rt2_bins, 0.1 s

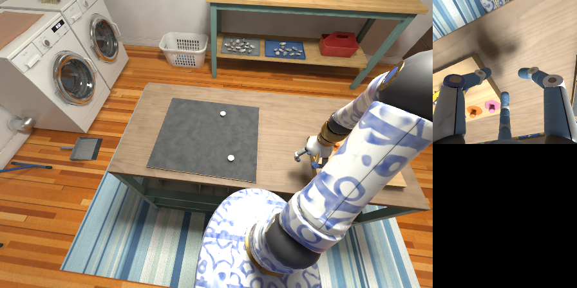R 393 -174 93, 1 -1 -100, 78 62 0, 54, tips 0 -36 147, 30 18 146, -31 18 146. Base. Camera 8 159 777, 52 6 -85, 12 -99 0

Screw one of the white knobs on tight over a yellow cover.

0 128 147 126 129 127 130 156 128 128 128 129 128 129 128 128 128 128 128 128
